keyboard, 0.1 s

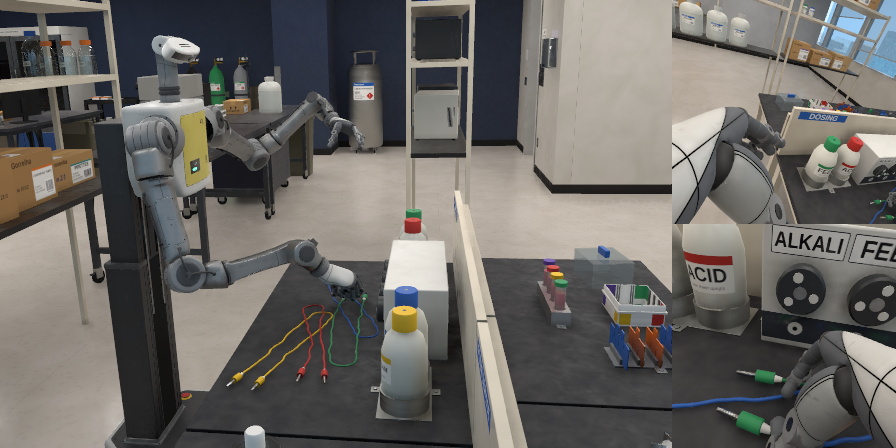R 17 749 1858, 12 88 46, 97 0 -25, 12, tips 16 30 123, 18 69 124, 7 47 80, -11 44 72. L 23 365 2493, -11 64 -76, -99 0 14, 104, tips 9 10 133, 25 -112 135, 7 -113 135, -11 -113 131. Base. Camera 772, -1 27 96, 100 3 0

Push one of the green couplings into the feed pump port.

R> d13 f5 w1 q2 x1
